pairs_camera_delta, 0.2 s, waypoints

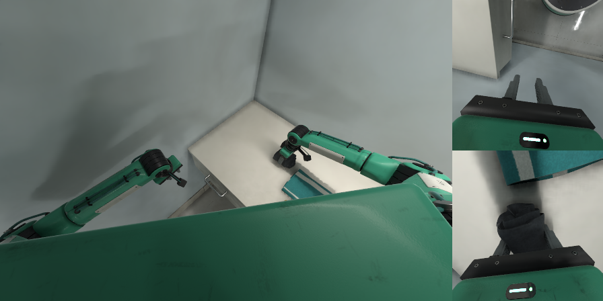R 313 43 901, 0 53 85, -76 55 -35, 62. L -228 101 724, -3 29 96, -72 66 -22, 34. Base. Camera 1610, 0 -53 -85

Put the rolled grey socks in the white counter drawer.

R: position x=+0 y=-2 z=-2 rotation rx=-0.1 ry=+0.0 rz=+0.0 grip=-10 | L: position x=+0 y=+0 z=+0 rotation rx=+0.0 ry=+0.1 rz=+0.0 | base forward=+0 left=+0 turn_left=+0.0
